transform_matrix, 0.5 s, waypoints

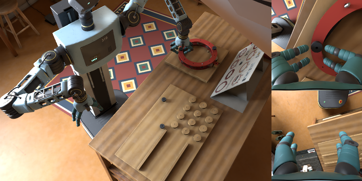R 355 -241 214, 0 0 -100, 0 100 0, 112, tips 19 -66 131, 19 66 131, -19 66 131, -19 -66 131. L 262 476 56, -1 -1 -100, 67 74 -1, 34, tips 19 25 109, 19 -25 109, -19 -25 109, -19 25 109. Base. Camera 1030 -386 1248, -49 31 -81, 62 78 -7
right matrix: -1.000 -0.001 -0.001 0.355 -0.001 1.000 -0.001 -0.241 0.001 -0.001 -1.000 0.214; gripper: 0.112; thumb: 0.019 -0.066 0.131; index: 0.019 0.066 0.131; middle: -0.019 0.066 0.131; ring: -0.019 -0.066 0.131
left matrix: -0.739 0.674 -0.014 0.262 0.674 0.739 -0.005 0.476 0.007 -0.014 -1.000 0.056; gripper: 0.034; thumb: 0.019 0.025 0.109; index: 0.019 -0.025 0.109; middle: -0.019 -0.025 0.109; ring: -0.019 0.025 0.109
base: 0.000 0.000 0.000

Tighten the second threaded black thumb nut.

right matrix: -1.000 0.000 0.000 0.355 0.000 1.000 0.000 -0.241 0.000 0.000 -1.000 0.214
left matrix: -0.794 -0.608 -0.002 0.263 -0.608 0.794 -0.011 0.500 0.008 -0.008 -1.000 0.057; gripper: 0.033; index: 0.019 -0.026 0.109; middle: -0.019 -0.024 0.109; ring: -0.019 0.024 0.109
